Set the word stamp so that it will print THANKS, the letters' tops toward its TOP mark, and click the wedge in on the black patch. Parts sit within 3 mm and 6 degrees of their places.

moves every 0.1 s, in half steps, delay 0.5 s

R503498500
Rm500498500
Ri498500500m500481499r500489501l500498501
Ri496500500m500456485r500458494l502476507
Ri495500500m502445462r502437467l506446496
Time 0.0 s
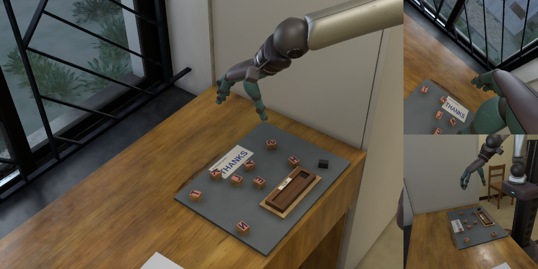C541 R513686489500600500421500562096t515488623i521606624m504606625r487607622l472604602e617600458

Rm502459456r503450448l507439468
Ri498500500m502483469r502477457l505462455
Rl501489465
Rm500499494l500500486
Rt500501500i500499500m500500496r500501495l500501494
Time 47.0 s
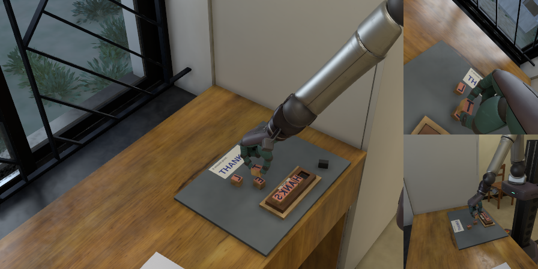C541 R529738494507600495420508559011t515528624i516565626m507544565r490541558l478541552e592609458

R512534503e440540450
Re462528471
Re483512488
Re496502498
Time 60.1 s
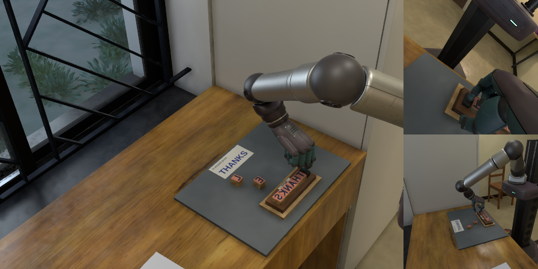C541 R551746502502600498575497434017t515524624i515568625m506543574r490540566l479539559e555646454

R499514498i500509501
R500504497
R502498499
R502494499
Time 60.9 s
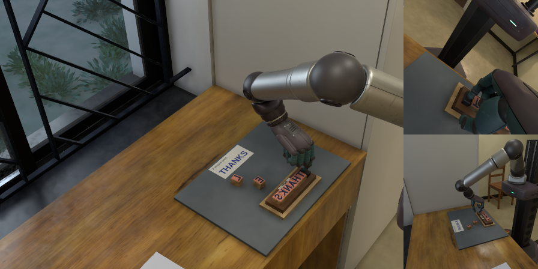C541 R550745503501600499575499434019t515524624i516572627m506543574r490540566l479539559e556645453

hold
hold
R501500502
R498502501
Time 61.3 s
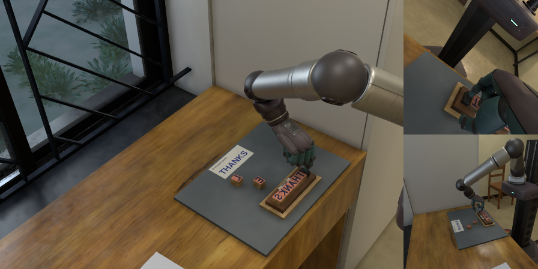C541 R550745503500600500575500434020t515524624i515575626m506543574r490540566l479539559e557644453

R498508501
R499514498
R502520499
R500526497
R500532497
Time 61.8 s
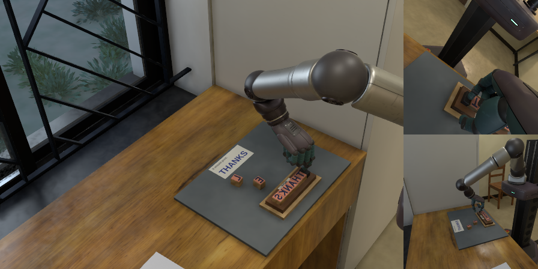C541 R550745503499600500575500434018t515524624i515571626m506543574r490540566l479539559e557644453

R500536497
R499538498
R497540500502500506500
Ri499505502
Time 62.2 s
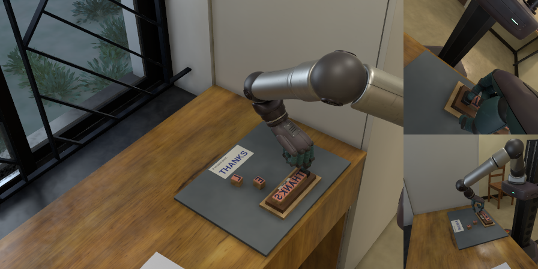C541 R550746502500600500575499434017t515524624i515569625m506543574r490540566l479539559e556645453

hold
Ri498507504
Ri498508504
Ri498509504
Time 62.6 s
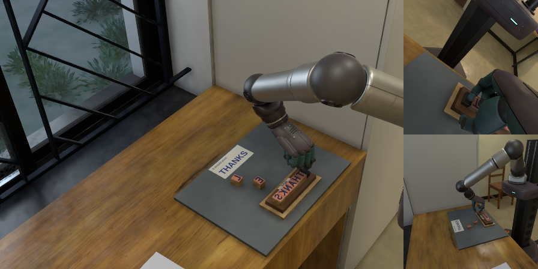C541 R551747502502600499575498434016t515524624i516566623m506543574r490540566l479539559e556646453

R494534502t500493500i498517504
R494506502t500487500i498527503
R496472501i499530502e513478484
R500438497i499530500
R504406499i500511498
R504390499i500492499
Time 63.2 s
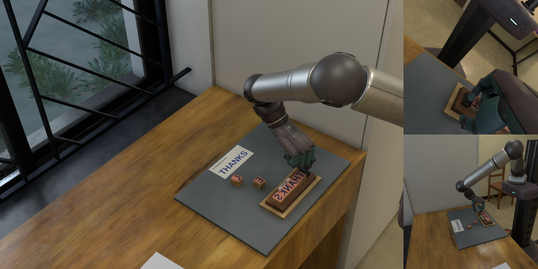C541 R551746502502600499575498434017t515523624i515566624m506543574r490540566l479539559e556646454

R503398500i501487500
R503416500
R503440500i500496500
R503466500i500498500
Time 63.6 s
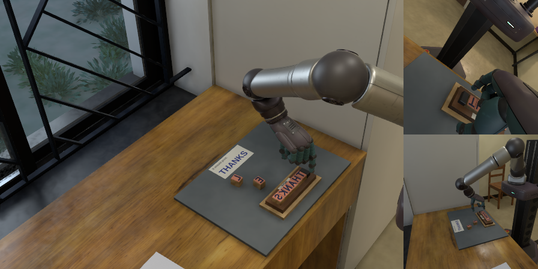C541 R549738502500600500575500434043t515511624i514597626m506543574r490540566l479539559e559640451

hold
R503496500
hold
hold
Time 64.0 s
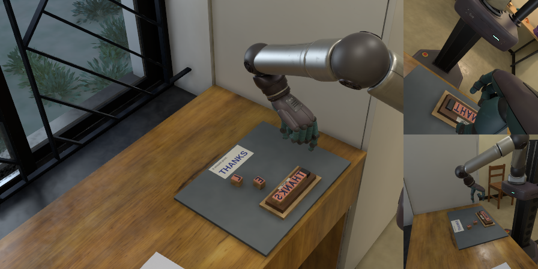C541 R550723502499600500575501434037t515511624i515584626m506543574r490540566l479539559e565632449

hold
hold
hold
R503502500
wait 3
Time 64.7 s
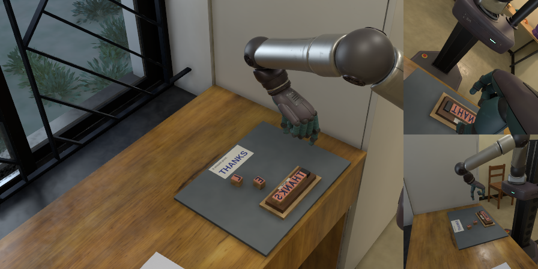C541 R550721502499600500575501434037t515511624i515583625m506543574r490540566l479539559e566631449

hold
hold
hold
hold
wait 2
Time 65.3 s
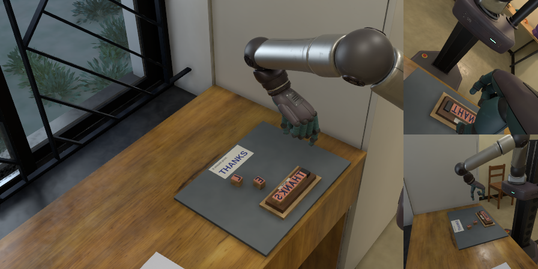C541 R550721502499600500575501434037t515511624i515583625m506543574r490540566l479539559e566631449

hold
hold
hold
hold
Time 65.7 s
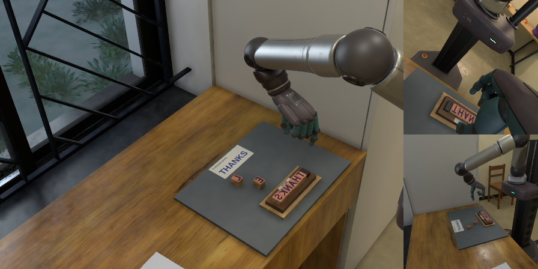C541 R550721502499600500575501434037t515511624i515583625m506543574r490540566l479539559e566631449

hold
hold
hold
hold
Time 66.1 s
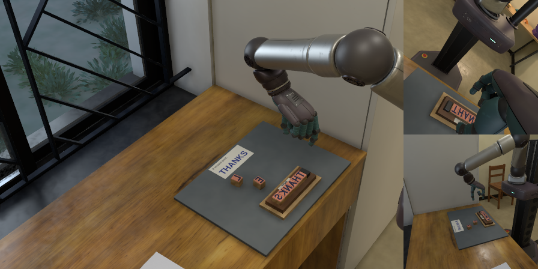C541 R550721502499600500575501434037t515511624i515583625m506543574r490540566l479539559e566631449

done
